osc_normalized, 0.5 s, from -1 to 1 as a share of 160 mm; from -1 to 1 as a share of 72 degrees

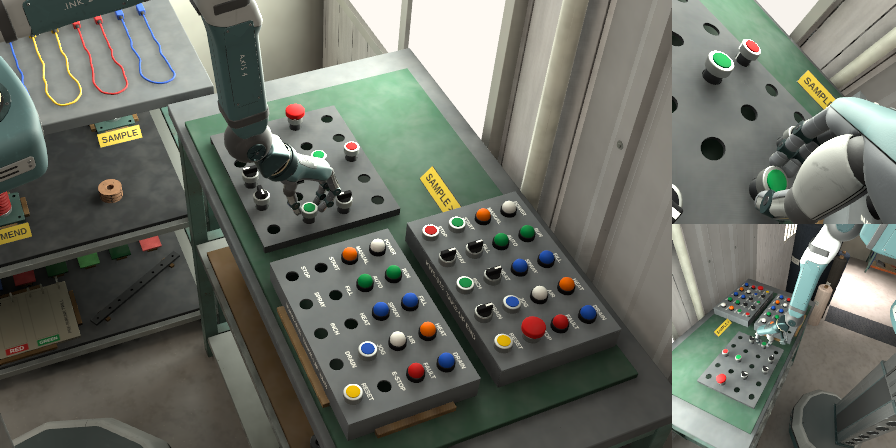R 567 -74 64, 0 0 -100, 99 -17 0, 25, tips 15 26 125, 21 65 125, 4 66 125. Camera -113 -1072 1276, 41 56 -72, 82 -58 2

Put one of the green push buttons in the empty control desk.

[-0.002, -0.003, 0.069, 0.000, 0.000, 0.000, 0.84, 0.006, 0.039, -0.008, -0.003, -0.003, -0.007, 0.000, -0.016, -0.003]
